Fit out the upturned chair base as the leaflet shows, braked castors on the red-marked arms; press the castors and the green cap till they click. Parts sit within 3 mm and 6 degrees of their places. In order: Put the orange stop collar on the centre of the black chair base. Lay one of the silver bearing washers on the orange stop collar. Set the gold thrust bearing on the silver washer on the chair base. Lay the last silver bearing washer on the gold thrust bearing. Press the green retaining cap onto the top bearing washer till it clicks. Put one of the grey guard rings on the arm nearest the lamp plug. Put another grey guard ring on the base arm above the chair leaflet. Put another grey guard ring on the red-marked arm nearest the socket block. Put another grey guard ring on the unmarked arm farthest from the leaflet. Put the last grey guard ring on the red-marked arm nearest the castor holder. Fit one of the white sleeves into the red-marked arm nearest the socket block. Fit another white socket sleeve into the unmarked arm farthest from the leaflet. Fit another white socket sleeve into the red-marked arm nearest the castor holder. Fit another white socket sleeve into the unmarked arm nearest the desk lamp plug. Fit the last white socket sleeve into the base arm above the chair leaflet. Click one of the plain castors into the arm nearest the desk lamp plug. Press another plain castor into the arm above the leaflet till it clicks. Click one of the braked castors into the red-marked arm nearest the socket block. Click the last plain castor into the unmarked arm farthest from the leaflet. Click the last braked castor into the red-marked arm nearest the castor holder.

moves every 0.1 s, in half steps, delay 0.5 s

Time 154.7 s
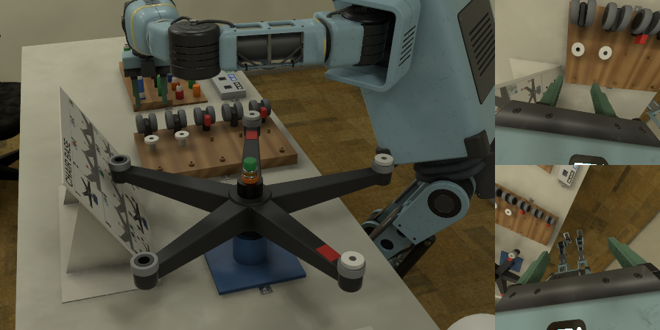C532 R536594678500600500552500585110e589574722 L441671594501600500598499521053e475609528

L498508504
hold
hold
hold
hold
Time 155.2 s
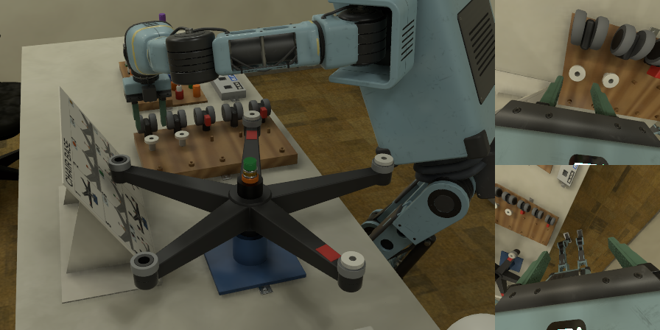C532 R536594678500600500552500585110e589574722 L438687602500600500596500529053e474616536

hold
L499516501
L499530501
L500538500
L499536501
L500526500
L500512500
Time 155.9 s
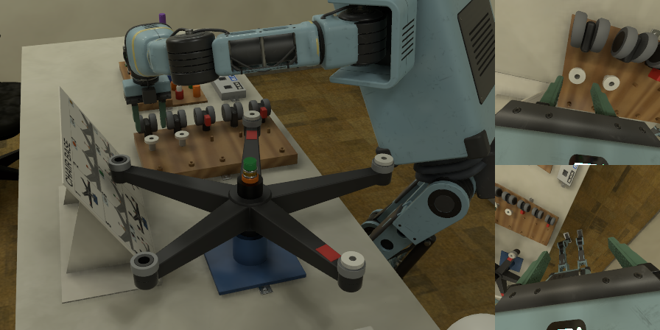C532 R536594678500600500552500585110e589574722 L438688602500600500596500529053e474616537

hold
hold
L500500500500500500477
hold
hold
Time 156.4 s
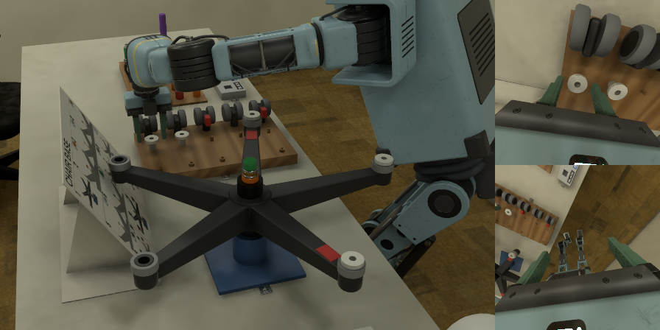C532 R536594678500600500552500585110e589574722 L438696602500600500596500529053e474620538

hold
hold
hold
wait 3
L500500500500500500493
L500500500500500500504
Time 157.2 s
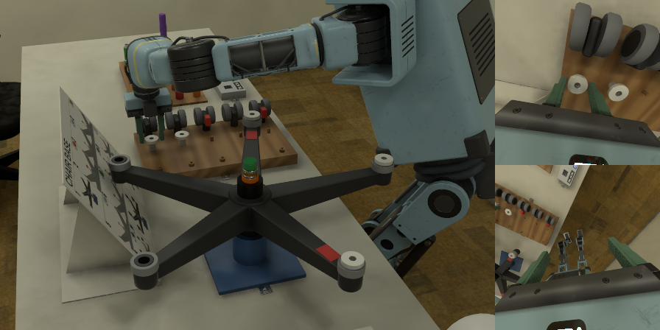C532 R536594678500600500552500585110e589574722 L438697602500600500596500529036e474620538

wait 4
L500484500
L500466494
L502458468e503472462
L508458438e506470437
L510454417e514472416
L513452408e521476409
L510448408e528474410
L512450407
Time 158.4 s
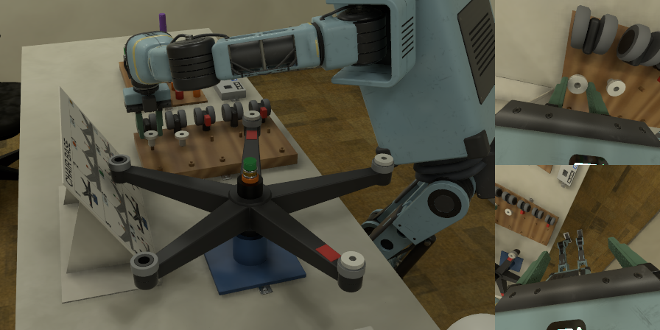C532 R536594678500600500552500585110e589574722 L438691600500600500596500529036e474617534

L510448408
L510452406
L510450408
L512450407
L512454404
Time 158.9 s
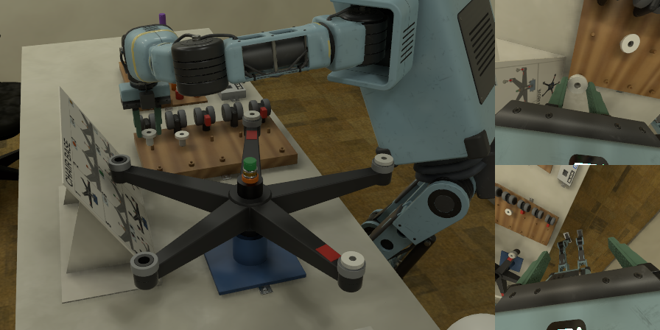C532 R536594678499600500552500585110e589574722 L441678575500600501596500529036e481610510

L512458404
L510462403497500500500
L510466400
L512470399497500500500
L513474397496500498500
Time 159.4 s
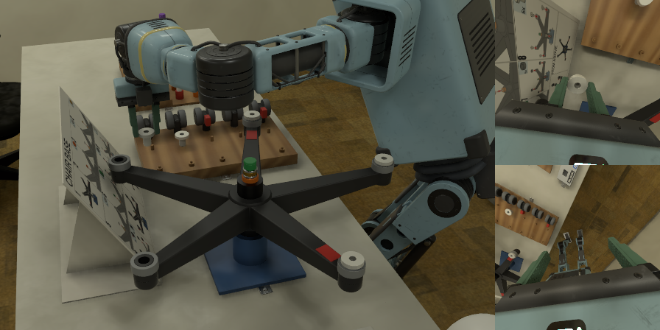C532 R536594678500600500552500585110e589574722 L445664549500600500596500529036e494607490

L512480396
L512484396496500498500
L512488396496500498500e546512473
L513492394496500498500e543514476
L512498393494498500500e542512477
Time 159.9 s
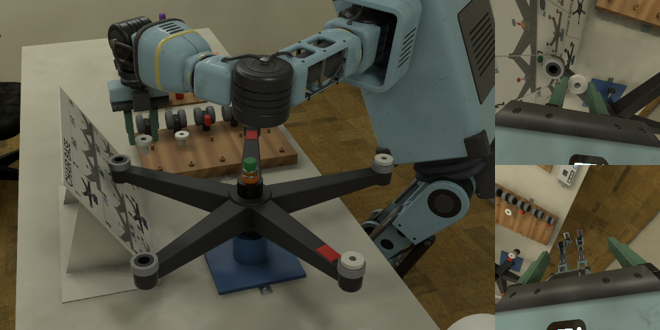C532 R536594678500600500552500585110e589574722 L448655522500600498596500529036e509608477

L512500393494498500500e536506483
L512504393494500497500e532504487
L512506393493500498500e530506488
L513504394493500498500
L513504394493500498500
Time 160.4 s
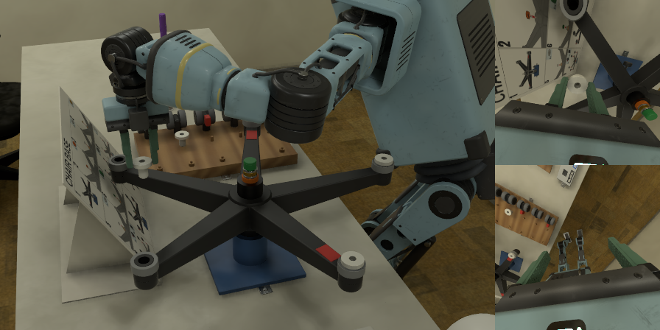C532 R536593677499600500552500585110e589574722 L451653493501600495596500529036e522610469

L512504401
L510504411494500500500
L506502437
L504502463497500500500
L502500482
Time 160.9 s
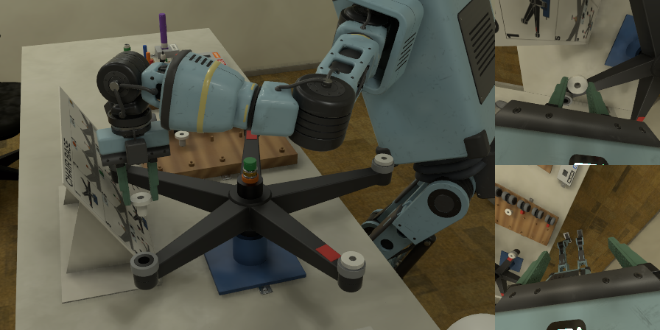C532 R536594678500600500552500585110e589574722 L455654463503599490596500529036e529611467

L500500492
hold
hold
hold
L500500500
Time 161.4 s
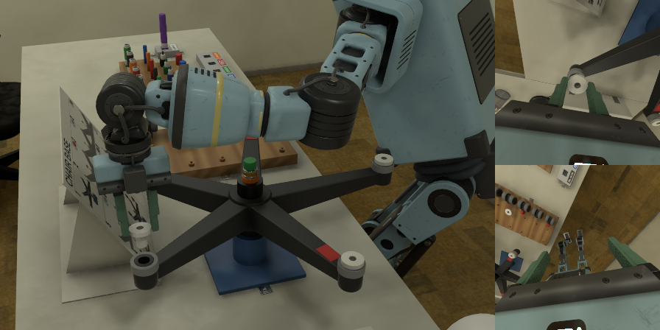C532 R536594678500600500552500585110e589574722 L457655448504599487596500529036e530610466

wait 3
L503508492
L505516482499500499500
L505516485
L502512493
L500510497
L501510499
